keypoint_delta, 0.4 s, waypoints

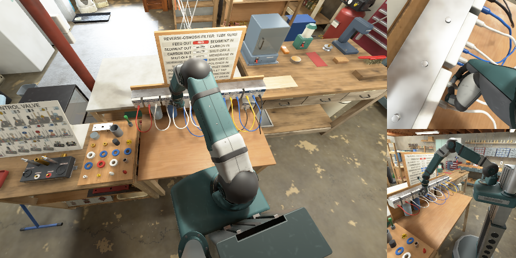R -141 784 673, -66 70 25, 73 68 1, 0, tips 15 35 105, 19 57 107, 7 44 63. Base. Head -18 58. Camera 980, 0 85 53, 100 0 0

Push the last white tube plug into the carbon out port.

R498499505504502500497495500t500502499i500498499m500501499 B500500500 E500500
